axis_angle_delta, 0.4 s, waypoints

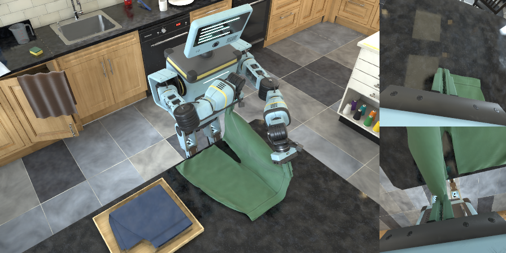R 260 -33 1160, -14 1 -99, -1 -100 -1, 4. L 690 -51 1086, 56 -9 -82, -4 -100 8, 4. Base. Camera 1156 -885 2229, -60 40 -69, 59 81 -4

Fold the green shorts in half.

right position: -0.1 -0.9 0.1; rotation: 0.10 0.97 -0.21 0.3; gripper: 0.6
left position: -0.1 -0.4 -0.1; rotation: -0.60 -0.79 0.16 0.5; gripper: 0.0
base: 0.0 0.0 0.0
